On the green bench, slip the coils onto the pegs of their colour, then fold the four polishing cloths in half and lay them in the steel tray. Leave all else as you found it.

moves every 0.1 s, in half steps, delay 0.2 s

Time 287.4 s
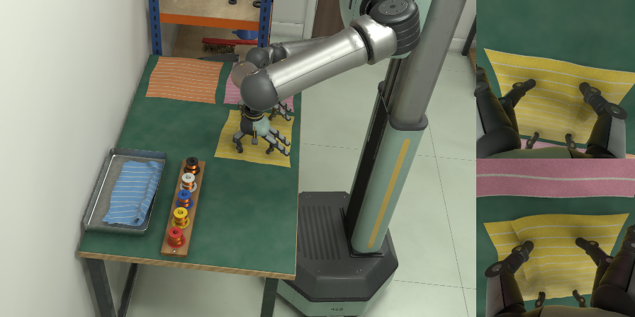C546 R530818614508600499599492491068t500454644i523603629m500541647r477602629e607764648 L525819573507600500401507509071t500548645i523398629m500459647r477398629e521708511

Rt500490501 Lt500506501
Rt500491501 Lt500505501
Rt500491501 Lt500505501
Rt500491501 Lt500504501
Rt500492501 Lt500504501
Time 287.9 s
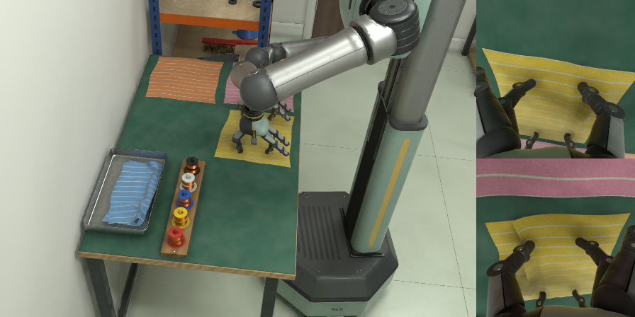C546 R530818614508600498599492491066t500456645i523603629m500541647r477602629e607764648 L525818573507600500401507509068t500545645i523398629m500459647r477398629e521708511

Lt500503501
Rt500492501
Lt500503501
Rt500493500 Lt500503501
Lt500502501
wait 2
Rt500493501 Lt500502500
hold
R498512502 L500516496t500502500
Rt500494501 Lt500501501
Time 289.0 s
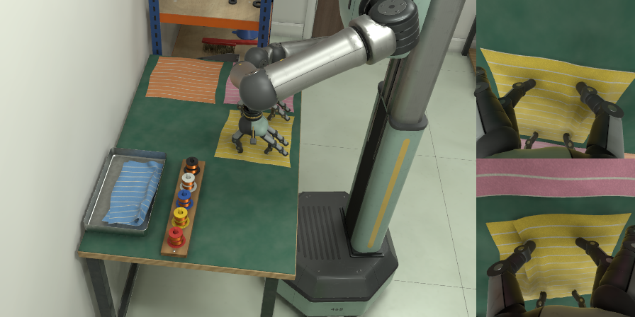C546 R529818614508600498599492491065t500457645i523603629m500541647r477602629e607764648 L524819573507600500401507509066t500543645i523398629m500459647r477398629e521708511

L500514498
R498512502t500493501
hold
R498512502 L500512498
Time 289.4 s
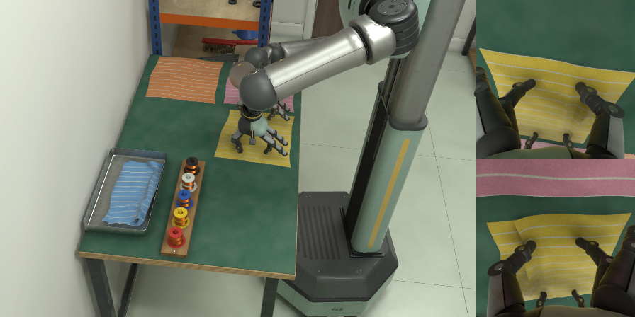C546 R529818614508600498599492491064t500458645i523603629m500541647r477602629e607764648 L524819573507600500401507509065t500542644i523398629m500459647r477398629e521708511

hold
R498512502
Rt500491501 L500512496t500504502
R498512502
